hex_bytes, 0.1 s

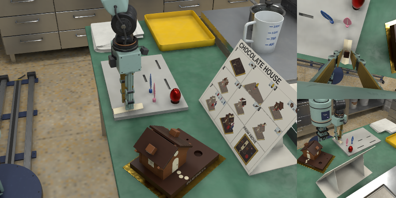R -83 850 1109, -1 100 0, 32 0 -95, 37. Camera 909, 0 61 80, 100 0 0

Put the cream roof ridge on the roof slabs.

8008008007FC80A80ECA1
